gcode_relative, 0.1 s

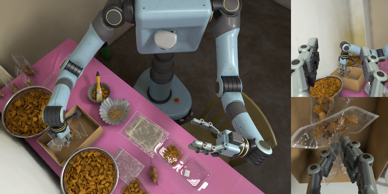R 501 -508 85, 15 -13 -98, 70 72 1, 3. L 599 6 422, -25 -92 29, -96 20 -20, 66. Camera 786 -150 1081, -43 2 -90, 6 100 0

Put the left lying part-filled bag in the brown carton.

T1 G91 G1 X-0.3 Y0.6 Z-12.1 A0.0 B0.0 C0.0 S5.3
